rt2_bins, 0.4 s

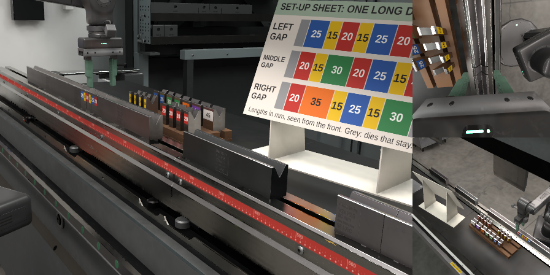R 345 -222 113, 0 -1 -100, -90 43 0, 55. Base. Camera -744 -1184 339, 84 48 -25, 50 -86 3

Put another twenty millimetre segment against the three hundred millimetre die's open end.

0 129 130 128 128 128 128 128 122 116 128
